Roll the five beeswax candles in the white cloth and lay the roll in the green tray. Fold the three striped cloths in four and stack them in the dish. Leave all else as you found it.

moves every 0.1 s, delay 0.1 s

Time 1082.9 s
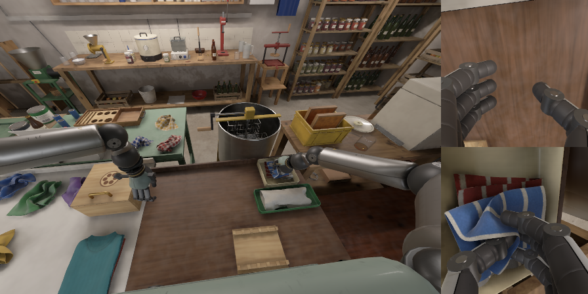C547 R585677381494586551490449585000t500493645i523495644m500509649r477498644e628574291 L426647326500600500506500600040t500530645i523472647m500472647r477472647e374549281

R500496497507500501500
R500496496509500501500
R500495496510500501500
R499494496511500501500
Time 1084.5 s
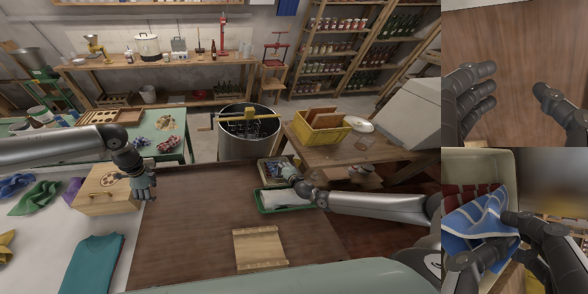C547 R584668377489543590495410543000t500493645i523495644m500509649r477498644e632582279 L426646326500600500506500600040t500530645i523472647m500472647r477472647e374549281

R498495496510500501500
R498495497510500501500
R497495497509500501500
R499496497506500501500
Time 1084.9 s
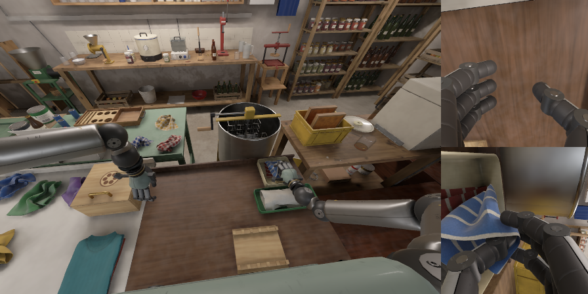C547 R583666376489529595497404529000t500493645i523495644m500509649r477498644e630587279 L426646326500600500506500600040t500530645i523472647m500472647r477472647e374549281

R499497497504500500500
R499498498503500500500
hold
hold
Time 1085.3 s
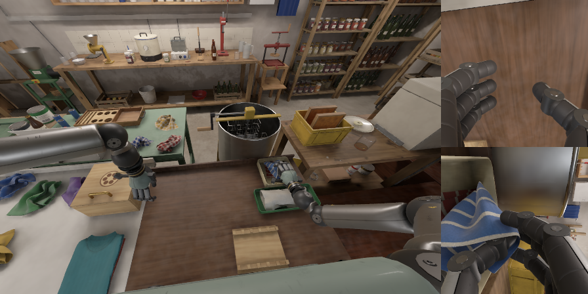C547 R583665375489524596497403524000t500493645i523495644m500509649r477498644e629589279 L426646326500600500506500600040t500530645i523472647m500472647r477472647e374549281

hold
hold
R499498499501501500500
R499497500502501500500
R499497500504502500500
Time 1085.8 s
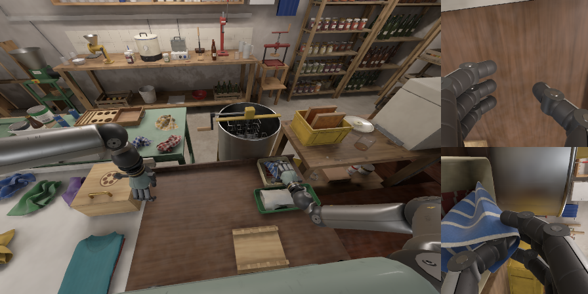C547 R582665376489523597497403523000t500493645i523495644m500509649r477498644e628590279 L426646326500600500506500600040t500530645i523472647m500472647r477472647e374549281

R498496500505502500500
R498495500506503500500
R498494500507504500500
R497494500507504500500
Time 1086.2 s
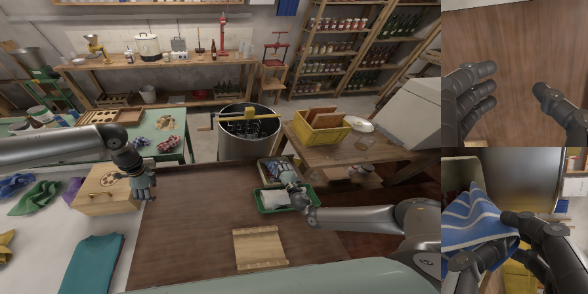C547 R582663376494514599499401514000t500493645i523495644m500509649r477498644e625595280 L426646326500600500506500600040t500530645i523472647m500472647r477472647e374549281

R498494500507503500500
R498494500507503500500
R497494500507504500500
R497494500507504500500
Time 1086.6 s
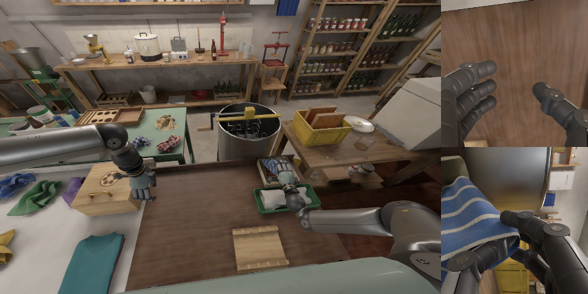C547 R581661376499504600499400504000t500493645i523495644m500509649r477498644e621600281 L426646326500600500506500600040t500530645i523472647m500472647r477472647e374549281

R497494501508503500500e487517497
R498495501507503500500e488516495
R499496499505503500500e490513496
R498496499504502501500e492510497
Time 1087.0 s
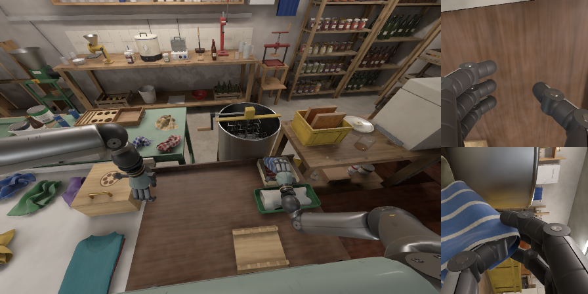C547 R581659377504494600499400494000t500493645i523495644m500509649r477498644e616607279 L426646326500600500506500600040t500530645i523472647m500472647r477472647e374549281

R499498499503502500500e494508497
R500498500502501500500
hold
hold
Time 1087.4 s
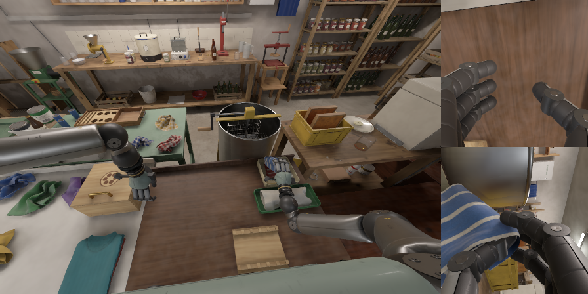C547 R581658377505492599500400492000t500493645i523495644m500509649r477498644e615609278 L426646326500600500506500600040t500530645i523472647m500472647r477472647e374549281

hold
hold
hold
hold
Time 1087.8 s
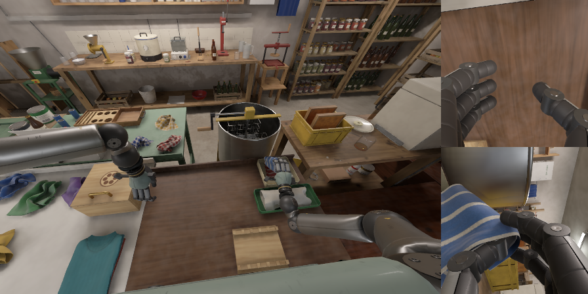C547 R581658377505492600500400492000t500493645i523495644m500509649r477498644e615609278 L426646326500600500506500600040t500530645i523472647m500472647r477472647e374549281

hold
hold
hold
hold
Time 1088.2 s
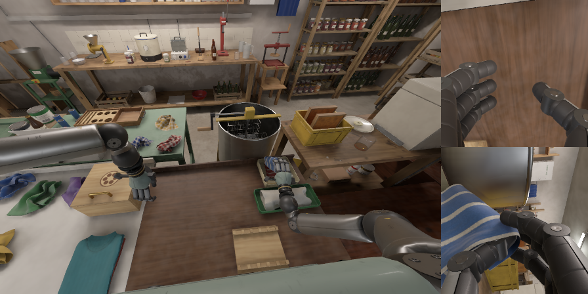C547 R581658377505492600500400492000t500493645i523495644m500509649r477498644e615609278 L426646326500600500506500600040t500530645i523472647m500472647r477472647e374549281

hold
R499499498
R497499498e499502497
R496499499500499500500e500503495
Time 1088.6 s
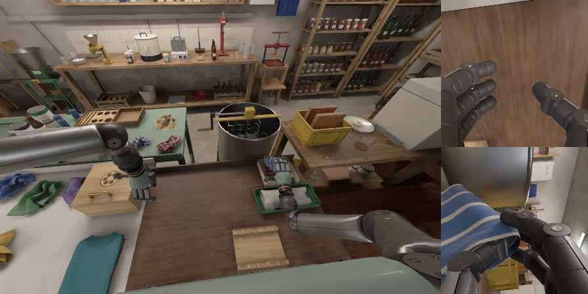C547 R580658377505492600500400492000t500493645i523495644m500509649r477498644e615609278 L426646326500600500506500600040t500530645i523472647m500472647r477472647e374549281

R496499499500498500500e500503495
R495499498e499503496
R494499498500498500500e499503497
R493499498501498500500e499503497
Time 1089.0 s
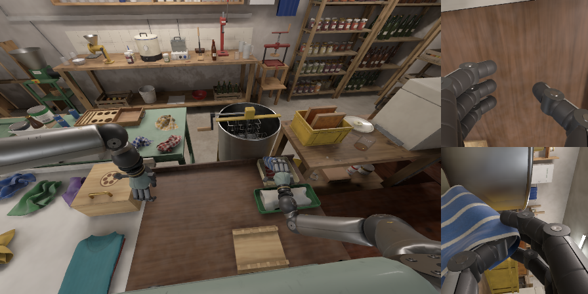C547 R578658377503492600500400492000t500493645i523495644m500509649r477498644e615610276 L426647326500600500506500600040t500530645i523472647m500472647r477472647e374549281

R493499498501498500500e499503497
R493499498500498500500e499502496
R493499498e499502496
R494500497499499500500e499503496
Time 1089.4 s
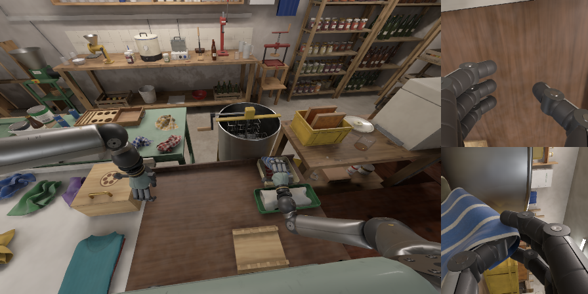C547 R575658376500491600500400491000t500493645i523495644m500509649r477498644e615612274 L426647326500600500506500600040t500530645i523472647m500472647r477472647e374549281

R494501498499498500500e499503497
R494501498499499500500
R494502498498499500500
R495503498498500500500
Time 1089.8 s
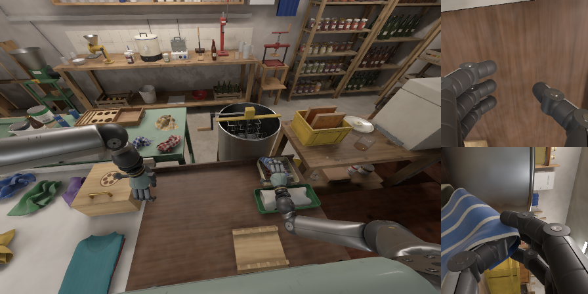C547 R572659376498494600500400494000t500493645i523495644m500509649r477498644e615612273 L426647326500600500506500600040t500530645i523472647m500472647r477472647e374549281

R496503498498500500500
R496504498497500500500
R497504498496501500500
R498504498495502500500
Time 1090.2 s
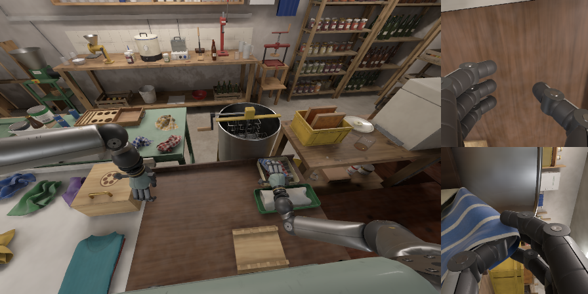C547 R571661375499498600500400498000t500493645i523495644m500509649r477498644e615612273 L426647326500600500506500600040t500530645i523472647m500472647r477472647e374549281

R499505498495502500500
R500505499496501500500
R500504499497501500500
R500502499497501500500
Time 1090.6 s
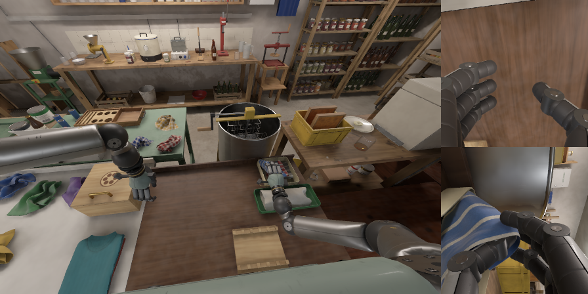C547 R570664375501505600500400505000t500493645i523495644m500509649r477498644e615612273 L426647326500600500506500600040t500530645i523472647m500472647r477472647e374549281

R500501499
hold
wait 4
R500499498499500500500
R500500498498501500500
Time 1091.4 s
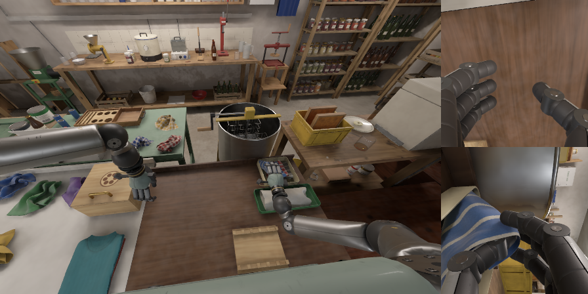C547 R570664375502507600500400507000t500493645i523495644m500509649r477498644e616611272 L426647326500600500506500600040t500530645i523472647m500472647r477472647e374549281

R499501498497501500500
R499501497495501500500
R500501497494501500500
R499502496493501501500
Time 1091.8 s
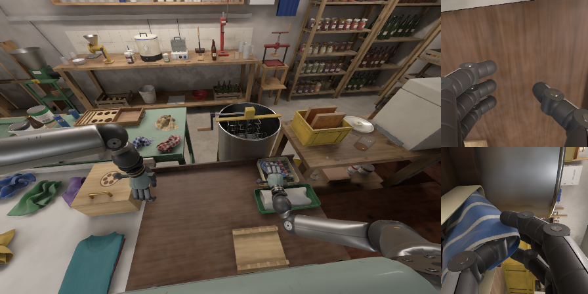C547 R570665375503513599500401513000t500493645i523495644m500509649r477498644e617610272 L426647326500600500506500600040t500530645i523472647m500472647r477472647e375549281

R499503496492501501500
R499502496492501500500
R499502497492501500500
R499502497492501500500
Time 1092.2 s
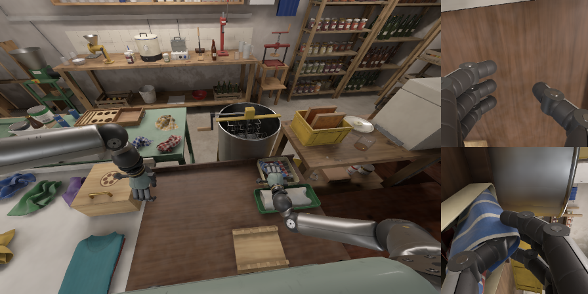C547 R570667373505524597501403524000t500494645i523495644m500509649r477498644e620607272 L426647326500600500506500600040t500530645i523472647m500472647r477472647e374549281

R500502497492501501500
R500502497492501501500
R500502497493501500500
R501502498493501501500e505491505
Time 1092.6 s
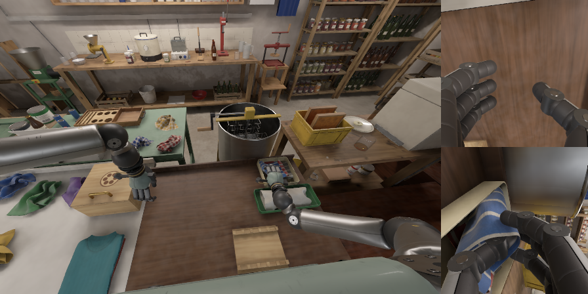C547 R570669372506536593502407536000t500494645i523495644m500510649r477498644e623604272 L426647326500600500506500600040t500530645i523472647m500472647r477472647e374549281

R501502498492501501500
R501502498492501500500
R500502497493501501500
R501502498493501501500
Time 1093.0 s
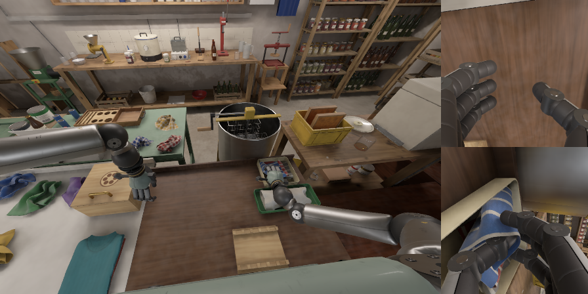C547 R570670372507546588503411546000t500494645i523495644m500510649r477498644e625600274 L426647326500600500506500600040t500530645i523472647m500472647r477472647e374549281

R501501498494501500500
R501500498496501500500
hold
hold
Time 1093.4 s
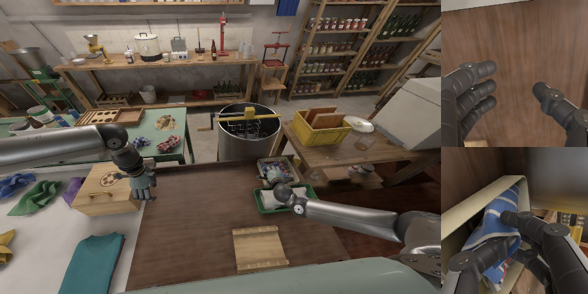C547 R571671371508553584505415553000t500494645i523495644m500510649r477498644e626598274 L426647326500600500506500600040t500530645i523472647m500472647r477472647e374549281

hold
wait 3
R500498499501499499500
R501497500504498499500
R501495500506498499500
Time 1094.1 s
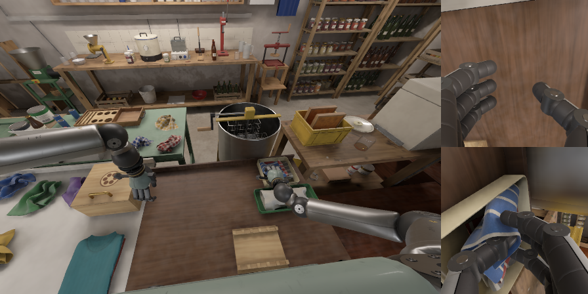C547 R571670372507551586503414551000t500494645i523495644m500510649r477498644e626598273 L426647326500600500506500600040t500530645i523472647m500472647r477472647e374549281

R501495500508497498500
R502493501510496497500
R503492501511496497500
R503492501512496496500
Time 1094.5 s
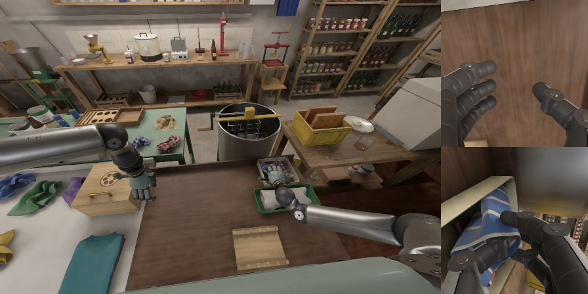C547 R572668372504538592498408538000t500494645i523495644m500510649r477498644e625600273 L426647326500600500506500600040t500530645i523472647m500472647r477472647e374549281

R502492501512495496500
R502491501512495497500
R503491501512496497500
R503492501512496496500
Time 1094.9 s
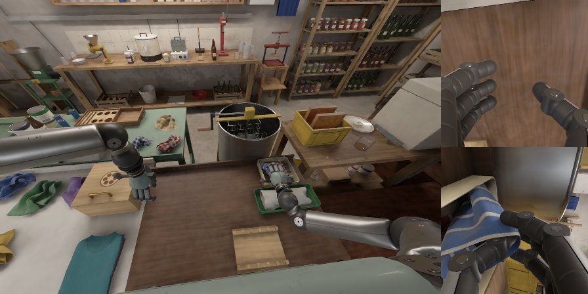C547 R573664373499521598491403521000t500494645i523495644m500510649r477498644e624603271 L426647326500600500506500600040t500530645i523472647m500472647r477472647e374549281

R503491501511495494500
R503491501509495493500
R504491501508496491500e498500504
R504490501507496490500e500497505
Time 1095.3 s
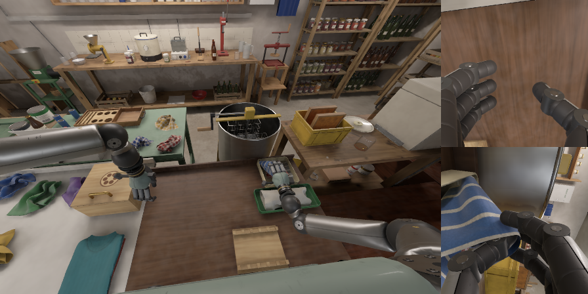C547 R574660374494507600479402506000t500494645i523495644m500510649r477498644e623604272 L426647326500600500506500600040t500530645i523472647m500472647r477472647e374549281

R505490501505497489500
R505491499503497488500
R505490499503497488500
R504490500504497488500
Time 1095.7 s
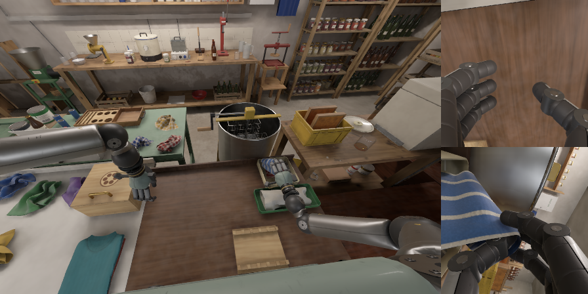C547 R576656374490502599462408498000t500494645i523495644m500510649r477498644e625601272 L426647326500600500506500600040t500530645i523472647m500472647r477472647e374549281

R504491500504497488500
R505491500503497488500
R505491500503497488500
R504490500503496489500
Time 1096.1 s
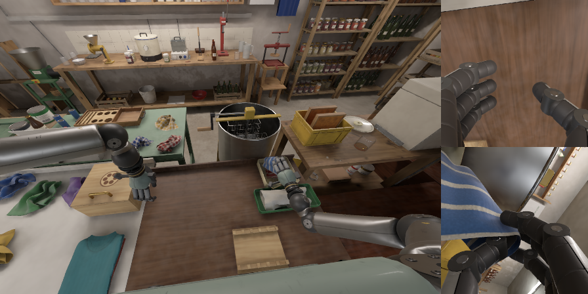C547 R578652375486499599446416492000t500494645i523495644m500510649r477498644e627598272 L426647326500600500506500600040t500530645i523472647m500472647r477472647e374549281

R504490500503496489500
R504490500504497488500
R505490500504497488500
R505490500503497488500
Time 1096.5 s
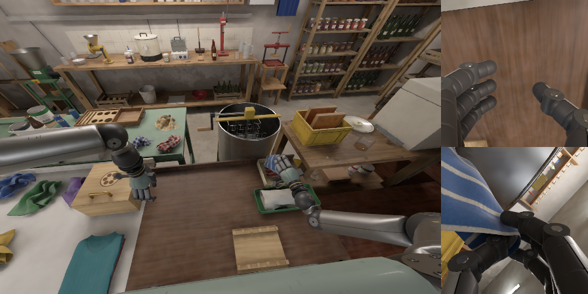C547 R580648375480497598432428484000t500494645i523495644m500510649r477498644e629595272 L426647326500600500506500600040t500530645i523472647m500472647r477472647e374549281

R506489500503497488500
R507488500503497490500
R506488500503497491500
R507489499502498492500
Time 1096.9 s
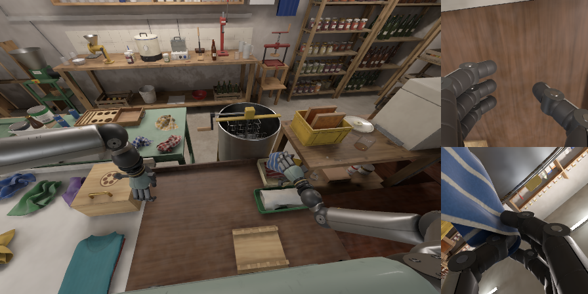C547 R583644376476496597422441478000t500494645i523495644m500510649r477498644e633590271 L426647326500600500506500600040t500530645i523472647m500472647r477472647e374549281

R507488500502498492500
R507488500502498492500
R507489500502498493500
R507489500503498493500
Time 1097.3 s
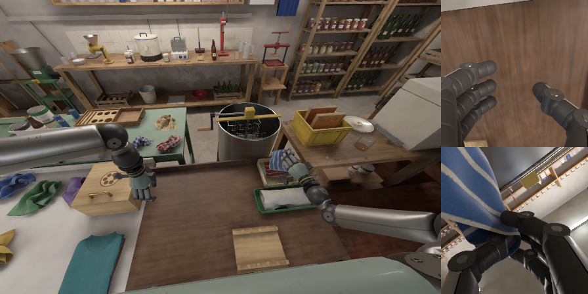C547 R586639376472496596417451474000t500494645i523495644m500510649r477498644e635585270 L426647326500600500506500600040t500530645i523472647m500472647r477472647e374549281

R507488500503498492500
R507488500502498492500
R507488500502498493500
R506489499502499494500
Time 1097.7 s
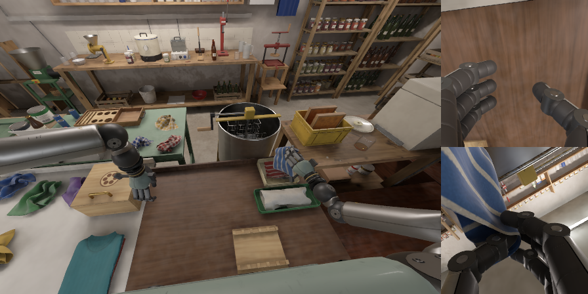C547 R589634377469496595413462470000t500494645i523495644m500510649r477498644e638580268 L426647326500600500506500600040t500530645i523472647m500472647r477472647e374549281

R505491499502499494500
R504493500501499495500
R502495500501499497500
R501496499
